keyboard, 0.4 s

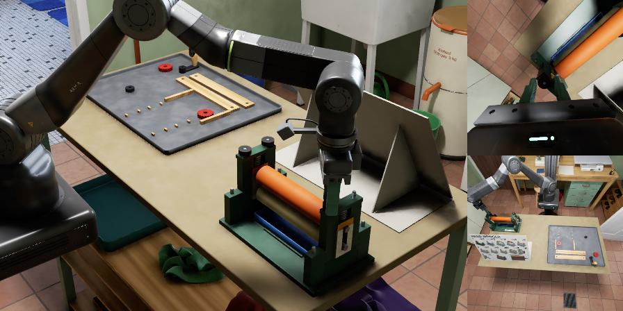R 168 705 1009, 0 100 1, 3 -1 100, 35. Base. Camera 890, -1 51 86, 100 1 0

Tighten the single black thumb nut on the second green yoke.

> a1 r1 q22
